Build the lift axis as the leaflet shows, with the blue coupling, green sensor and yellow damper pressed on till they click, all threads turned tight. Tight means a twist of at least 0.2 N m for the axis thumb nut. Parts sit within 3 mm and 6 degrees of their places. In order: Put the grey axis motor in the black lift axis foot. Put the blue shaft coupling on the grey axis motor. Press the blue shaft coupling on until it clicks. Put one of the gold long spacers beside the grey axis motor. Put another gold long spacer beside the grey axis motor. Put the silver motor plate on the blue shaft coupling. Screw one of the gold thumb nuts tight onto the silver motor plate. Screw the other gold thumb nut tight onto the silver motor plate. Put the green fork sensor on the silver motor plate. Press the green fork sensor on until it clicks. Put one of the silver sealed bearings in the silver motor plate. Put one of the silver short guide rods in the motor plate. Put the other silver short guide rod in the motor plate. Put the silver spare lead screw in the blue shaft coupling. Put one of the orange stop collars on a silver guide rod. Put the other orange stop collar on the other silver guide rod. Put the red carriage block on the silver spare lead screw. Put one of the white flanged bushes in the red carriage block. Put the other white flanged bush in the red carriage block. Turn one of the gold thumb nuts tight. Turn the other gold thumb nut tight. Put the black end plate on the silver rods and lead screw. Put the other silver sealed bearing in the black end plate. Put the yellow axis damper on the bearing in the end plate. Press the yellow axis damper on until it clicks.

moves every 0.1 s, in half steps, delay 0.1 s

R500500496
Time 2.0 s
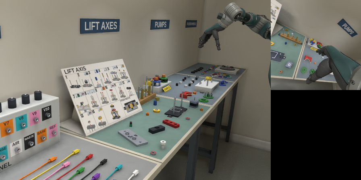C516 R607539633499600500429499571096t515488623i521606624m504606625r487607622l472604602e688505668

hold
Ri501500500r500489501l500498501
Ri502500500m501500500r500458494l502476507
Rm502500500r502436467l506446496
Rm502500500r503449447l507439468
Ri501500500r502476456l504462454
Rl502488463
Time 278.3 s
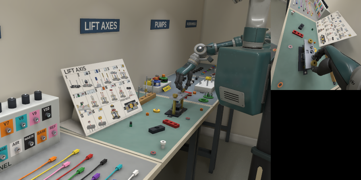C516 R572593609499600500414499450023t514528625i523565626m506567625r489543556l478542551e668522605

R498504500500388502500t501495500m500506500r500498503l501498503
R496502499499382502500m500504500r500499503l501497504
R497498497500380500500m499500500r500498506l500499504
R499498496500378500500m500498500l500500503e386500505
R499498496502378500500t500500499r500500504l500500503e392486496
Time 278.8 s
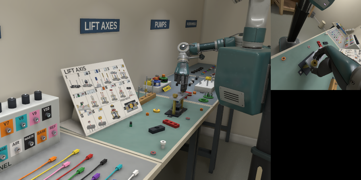C516 R572594609499600499495499400032t515523625i524570626m506572625r490541561l478540556e647529610

R499498496502380500500r500500502
R499498496502380500500m500499500r500500502l501500502
R500500498502378500500r500500502e432478484
R500500498502378500500r500500502l501500501e443456479
R500498498502378500500e459446477
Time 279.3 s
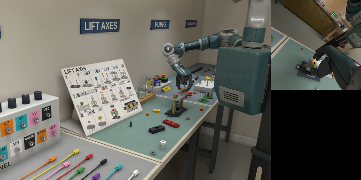C516 R572594609500600498586499448031t515523624i524570626m506570625r490541565l479540559e626526608

R501498496502380500500l500499501
R501500496502380500500
R501500498500380502500e519472495
R501500498500380502500
R501498496500380500500
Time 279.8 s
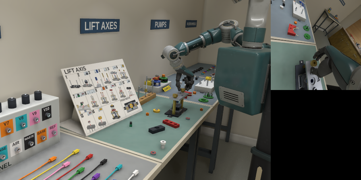C516 R572594609501600500586500551031t515523624i524570626m506570625r490541566l478539560e623515604

R501498496500380500500
R500500498500380500500
R500500498500380502500
R501500498500380502500
R501498498500380502500t500501501i500497500m500498500
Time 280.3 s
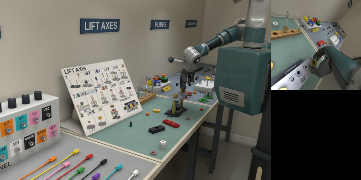C516 R572594608501600500496500600031t515523624i524570626m506570625r490541566l478539560e642512606

R501498498500386502500t500504501i500494500m500495500e622522486
R500498498499392502500t500504500i500494500
R498498499499406502500t500506500i500499500m500495500e578512481
R498500499499422502500t500506500i500499499m500501500e548498484
R499500496499436502500t500505500m500501500
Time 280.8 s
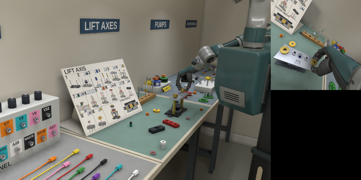C516 R572594609500600501417500556023t515528625i524567626m506565626r490541566l478539560e669516603

R499500496498440500500t500505500
R500500498500458502500t501503499i499497500m500496499e516512498
R498500500500484502500t501507498i499494499m500492498r500500498l501501498
R500502500500518500500t501510496i499494498m500492497r500500497e510528506
R500502498500548498500t500509497i500495499m500494498l501501497e507542511
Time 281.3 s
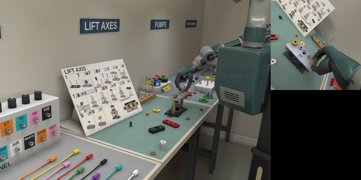C516 R572594609499600500403499525019t516531625i524565625m506566626r490541565l479539559e673516601

R501500498500568498500r500500497e498552515
R501500498501584498500t500510497m500494498r500500497l501500498e477552522
R500500498501602498500t500511497i499495498m500493497l500500498
R500500498502614500500t500512497i498493498m499492497r500500497l500500498
R500500498502618500500t500513496l500500498
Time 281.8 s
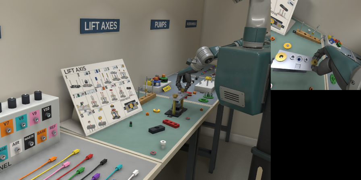C516 R572594608500600500443500582018t516532624i524565625m507565625r490540561l479540555e667526606

R500500500501620498500t500512497i499495499m499493498r500501497l500501498
R502500500501620498500t500511497m500494498r500501497l500501498
R502500500501620496500t500510497i499496499m500495498l500501498e390480498
R502500500501618498500t500512496r500501498l500501498e398472488
R502498500501618498500t500514496i499495499m500495498
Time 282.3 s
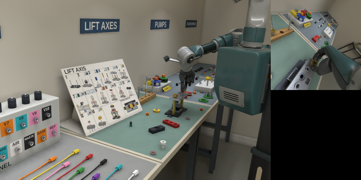C516 R571595608500600500543500590018t515530624i524564625m506564625r490541557l478541552e638524609

R504498499500618498500t500515496m500494498r500501499
R504500499500618498500r500501499e458526498
R501500498500618498500
R501498498500618498500
R503500497500618500500
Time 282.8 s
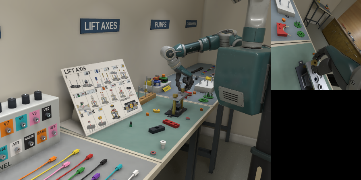C516 R571595609501600499600499508018t515530624i524564625m506564625r490543556l478542551e624526608

R503498497500618500500
R503498497500620500500e531516509
R503498497500620500500
R503498497500618500500
R501498498500618500500
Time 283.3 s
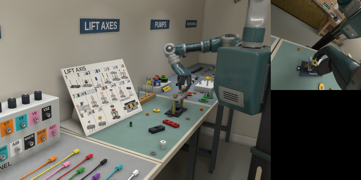C516 R572595609501600499557499418018t514530625i524563625m506564625r490543556l478542551e629531610

R501498498500620502500
R501498496500620502500e605500499
R501498496500620502500
R501498496500618500500
R501498498502618501500
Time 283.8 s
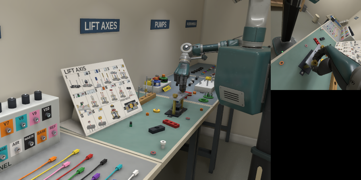C516 R572595609500600499457500410018t513530624i524563625m506564625r490543556l478542551e652532610

R501498498502612501500t504515495e590480474
R500498498502602501500
R500500498500588502500
R499498496501556504500
R499498496503524503500t502511497
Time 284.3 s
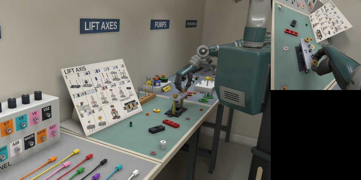C516 R572595609500600500403500476018t515532624i524564625m506565625r490543556l478542551e672527604

Rt502509498i499496499m500494498
hold
R500498498500500500500t501508498i499497499m500496499
R500498498500498500500t500503499i500499499m500499499
Rt500500499i500501500m500501500
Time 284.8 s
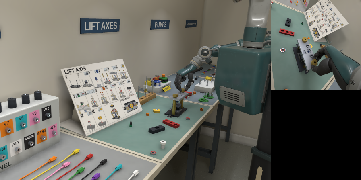C516 R572595609499600500402499481019t515531624i524565625m506565625r490543556l478542551e673525603

R499496496500498500500t500499500i500501500m500501500
R499496496500494500500t500498500i500502500m500502500
R500494498500464500500t500498500i500502500m500502500
R498494499500430500500t500495500i500504500m500504500r500500501l500500501
R498496499500406500500r500500503l501498503
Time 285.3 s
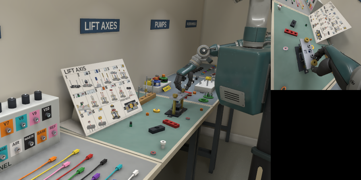C516 R572594609500600500407500464024t515528624i524567625m506568625r490543556l478542551e672527604

R496498499500392502500i500502500r500499504l501497504
R497498497500384502500m500499500r500498507l500499503
R497498497500382502500m500499500r500499504l501498503
R499500496500382500500r499501503l500500504
R500500498502382500500r500500502e390498504
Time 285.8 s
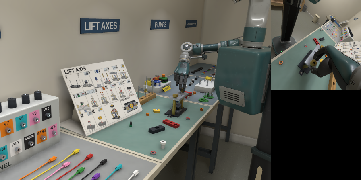C516 R572594609499600499477499403030t515524624i524570625m506570625r490541563l479539556e653533610

R500500498502382500500r500500502l500501503
R500498498502382500500
R499500496502382500500r500499501e416464486
R499500496504382499500r500499501e426434477
R499498496504382499500e442432475
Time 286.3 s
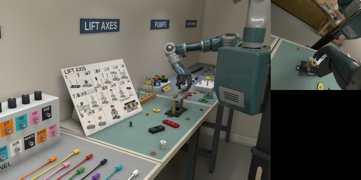C516 R571594609499600498573499431030t515524624i524570625m506570625r490541565l479539559e629530609

R501500498502382500500r500500501e461442477
R502500500500382500500
R501500498500382500500
R501500496500382502500e519470495
R501498496500382502500
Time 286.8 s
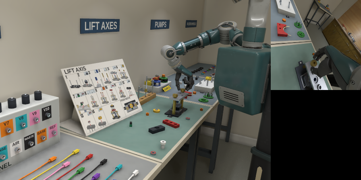C516 R571594609500600500596500529030t515524624i524570625m506570625r490540566l479539560e621517605

R501498496500382500500
R501500496500384500500
R501500498500384502500
R500498498500384502500
R500498498500382500500
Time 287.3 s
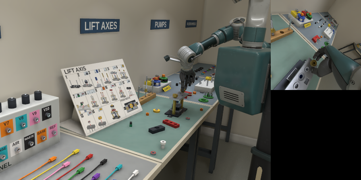C516 R572594609500600500522500597030t515524624i524570625m506570625r490540566l479540560e636511605

R499498496500382500500e626528500
R501500498499384502500t500504500i500495500m500495500e632548494
R502500500499390502500
R500498500499398502500t500504500i500495500m500494500e586522481
R498500499499414502500t500504500i500499500m500499500
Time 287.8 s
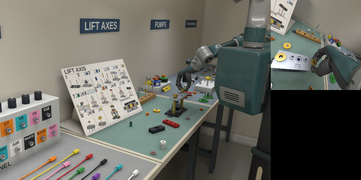C516 R572594609501600500423501564023t515528624i524567626m506566626r490540566l479540560e669518603

R498502499499428502500t500504500e534500488
R500502498499436502500t500504500
R500500498500458502500t500501499i499497499m500497499
R498500499500488502500t500505498i499494499m500494498r500500498l500500499e511514502
R500502498500524500500t500507498m500493498r500500497l501500497e505526505
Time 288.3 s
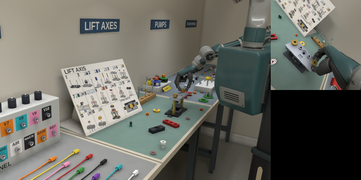C516 R572594609500600500403500525020t516530624i524565625m506565626r490540566l479540559e673519602

R501502498500554498500t500509498e502540510
R501500498500572498500r500500497e491550515
R500502498500592500500t501510497i499495498m500493497r500500497l500500498e466550523
R500502498502608500500t501511497i499494498m500492497l500500498
R500500498501616498500t501513496r500500497l500500498
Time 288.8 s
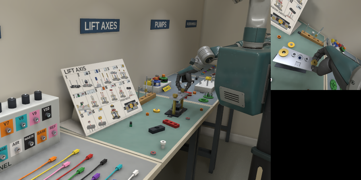C516 R572594608500600499432500573019t515530624i524564625m506565625r490540562l479540556e671528605

R500500498501618498500l500501498
R500500498501620498500r500501497l500501498e380482515
R500500498501620498500t500511497i499495499l500501498e380482505
R501500498501618496500t500513496r500501498l500501498e385464491
R501500498501618498500t500509498i499497499m499495498r500501498l500501498e394446479
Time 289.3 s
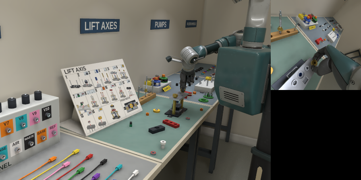C516 R571595608499600499530501596019t515530624i524564625m507565625r490541558l479541553e643526610

R501498498501618498500t500510497i499496499m499494498
R501498498500618500500t501512497r499501499
R501500498500618500500t501514496i499495498m500493497r499501499
R500500500500618498500
R500500498500618498500i499495499m500494498
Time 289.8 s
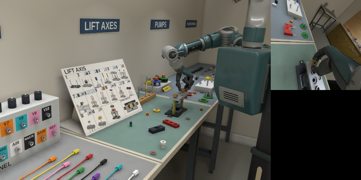C516 R571595609500600500598500522018t514530624i524563625m506563625r490542556l478542551e624523607

R501500498500618500500r500501500e503522505
R501498498500618500500
R501498498500616500500
R501500498500616500500
R501498498502618500500
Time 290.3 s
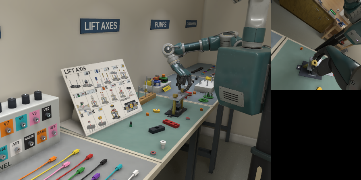C516 R572595609500600500568500427018t514530624i524563625m506564625r490543556l478542551e627528609

R501498498502618500500
R501498498500618500500t504513496e594502504
R501498498500618502500
R501498496502618501500
R501498496502618501500e607484482
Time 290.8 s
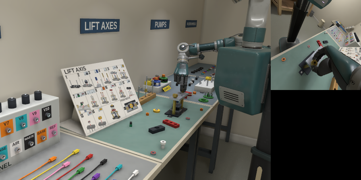C516 R572595609501600500471500404018t514531624i524564625m506564625r490543556l478542551e647530610

R501500496502618501500
R501500496502610501500
R499500496502598501500
R499500496500578502500
R499498496500544502500
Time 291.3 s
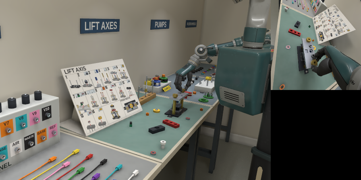C516 R572595609501600500405501469018t515531624i524564625m506564625r490543556l478542551e669524605

Rt502509498i499496499m500495498
R499498496502502500500t502508498
hold
hold
R499498496500498500500t501505499i500498499m500497499
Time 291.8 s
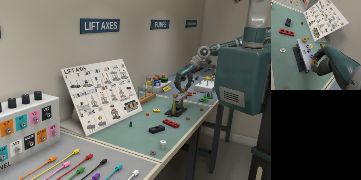C516 R572595609500600500402500481019t515530624i524564625m506564625r490543556l478542551e671520603

Rt500501500i500499500m500499500
R500498498500496500500t500499500i500501500m500501500
R499496496502490500500t500499500i500502500m500502500
R500496498502462500500t500498500i500502500m500502500
R500496498500430500500t500498500i500503500m500503500
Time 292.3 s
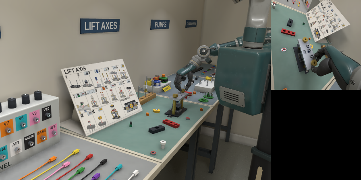C516 R572594609500600500403500475023t515528624i524566625m506566626r490543556l478542551e671521603

R500498498498404500500t500497500i500503500m500503500
R498498499500390502500i500503500m500503500r500500501l500500501
R497498497500384502500t500498500r500497503l501498503
R497498497500382502500r500497504l501498505
R499498496500382500500t500499500r500500505l500499503
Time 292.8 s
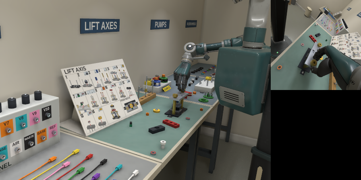C516 R572594609500600500459500409029t515525624i524570626m506570626r490541558l478540553e656529609

R499500496500382500500t500499500r500500504l500499502e394502503
R499500496502382500500l500500502
R500500498502380500500r500500502
R500500498502380500500r500500502e422478486
R500500498502382500500r500500502l500500502e431454480
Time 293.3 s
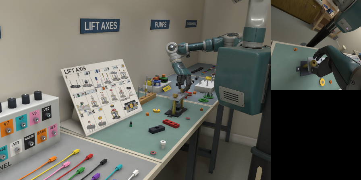C516 R571594609499600499559500419030t515524624i524570626m506570626r490541563l478540557e632530610

R500498498504382499500r500500502e446436474
R501498496502382500500r500500502e464446478
R501498496500382500500r500499501l501500501
R501500498500382500500
R502500500500384502500e522472497
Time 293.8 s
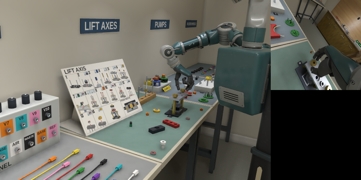C516 R571594609500600499599500511030t515524624i524570626m506570626r490540566l478539559e621518605

R501498498500384502500
R501498496500382500500
R501500496500382500500
R499500496500384500500
R500498498500384502500
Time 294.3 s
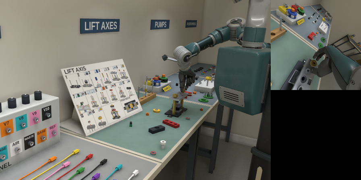C516 R572594609500600499530501595030t515524624i524570626m506570626r490540566l479540559e636512605

R500498498500382502500
R501498498500382502500i500499500m500499500
R501500496500386500500t500504501i500494500m500494500
R500500498500394502500t500504501e603520483
R498500499499404502500t500505500i500494500m500494500e575504479
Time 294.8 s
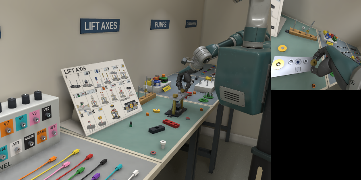C516 R572594608501600500442501581026t515526625i524567626m506567626r490540566l479540559e659515605

R500500498499418502500t500506499i500499499m500499499
R500502498499430502500t500506499
R500504498498436500500t501502499i499497499m500497499
R498502499500456502500t501506498i499493499m500494498r500500499l500500499
R498502499500484502500t502511497i499490499m500491498r500500497l500500497e509516502
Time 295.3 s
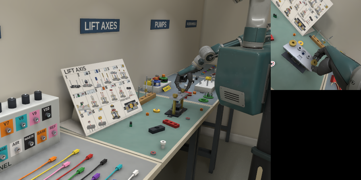C516 R572595609501600500404501527020t515530624i524565625m506565625r490540566l479540559e672516601

R501502496500518500500t501515496i499491498e507528504
R501504496500548498500i499493498r500500497e507544511
R501504496500566498500r500500497l501501498e496552516
R501502498500582498500t503514496m500493497l501501498
R501502498501596498500t504514496r500500497l501501498
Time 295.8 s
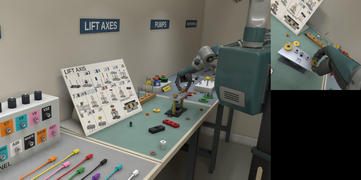C516 R572595609500600500416500555018t513530624i524563625m506564626r490540561l479540555e672523603

R499504496501608498500m500492497r500500497l500500498
R500504498502616500500
R500502498501618498500r500501498l500500498
R500502498501620498500
R500502498501620498500e387498501
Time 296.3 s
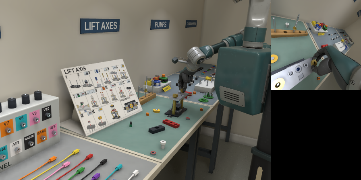C516 R572595608500600499497501600018t515530624i525563625m506563625r490540558l479541552e651523609

R500502498501620498500i498493498r500501499l500501499e392480489
R500502498501620496500e408478486
R500502498501622498500
R500502498500622498500t503514496r499501499
R500502498500620498500
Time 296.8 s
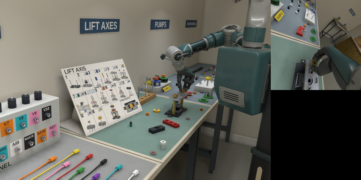C516 R571595609500600499586501552018t514530624i524563625m506563625r490541557l478542551e627520607

R500502498500620498500
R500500498501620498500
R500500498501620498500e510522506
R500500498500618498500
R500500498500620500500
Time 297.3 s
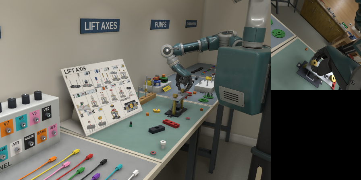C516 R571595609500600500588500452018t515530624i524563625m506563625r490542556l478542551e624528608

R502500500500620500500
R501500498500620498500
R501500498500620498500e584502506
R501500498500620500500
R501500498502618500500
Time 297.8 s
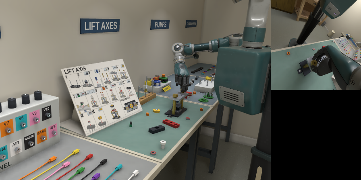C516 R572595609500600500502500400018t515530624i524563625m506563625r490542556l478542551e640530610

R501500498500618500500
R501500498500620498500
R501500498500616500500e588474474
R501502496500604500500
R501502496500594500500
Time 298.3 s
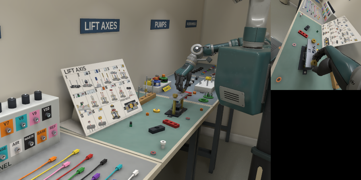C516 R572595609500600501416500446018t515530624i524563625m506563625r490542556l478542551e665527607

R499500496500564500500
hold
hold
hold
Rt502509498i499496499m500496499
R500500498500498500500t500501500i500499500m500499500
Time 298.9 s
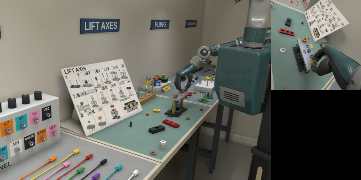C516 R572595609500600500402500480018t515530624i524563625m506563625r490542556l478542551e671521603

Rt500499500i500501500m500501500
R501498498500492500500t500499500i500502500m500502500
R501496498502462500500t500498500i500502500m500502500
R500494498502428500500t500498500i500503500m500503500
R497494497500404500500t500496500i500504500m500505500r500499502l500499501
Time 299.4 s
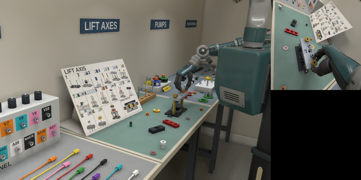C516 R572595609500600501407501463023t514528624i524566626m506566626r490542556l478542551e671523604

R497494497498390500500i499504499m500504499r500499504l501497503
R497496497499384502500t501498500i500502500l500498505
R497498497500382502500t501499500r500499506l500499503
R499500496500382502500l500500502
R500500498502382500500r500500504l501500502
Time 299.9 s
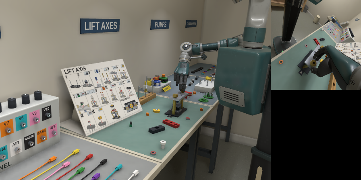C516 R571594609499600500480500402031t515524624i524570626m506570625r490540562l478539556e651530610

R500500498502382500500r500500502e403498497
R500500498502382500500r500500502l501500502
R500500498502382500500l500500502e420468485
R500500498504382499500e429448478
R500498498504380499500e444436475
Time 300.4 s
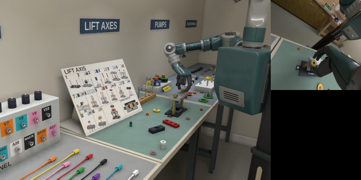C516 R571594609499600498574500433031t515524624i524570626m506570625r490540566l478539558e629529609

R501498498502380500500
R501498498500382500500l501500501e486464487
R501500498500384500500
R501500498500384502500
R499500496500382502500
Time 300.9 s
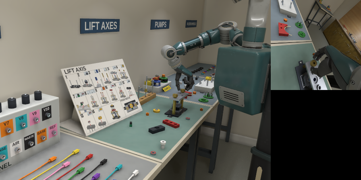C516 R571594609500600499595500532031t515524624i524570626m506570625r490540566l479539560e622517605

R501498496500382500500e549474500
R501498496500384500500e565486505
R500498498500384502500
R500500498500382502500
R501500498500382502500
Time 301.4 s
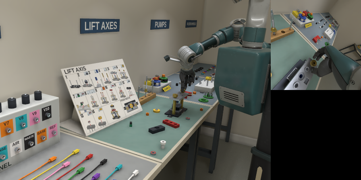C516 R571594609500600499520501598031t515524624i524570626m506570625r490540566l479539560e636513606

R501498496500384502500t500501500i500498500e622514495
R501498498500388502500t500505500i500494500m500496501
R500498498500392502500i500494500
R498500499500402502500t500505500i499493500m500495500e582518482
R500504500499416502500t500504500i499499500m500494500
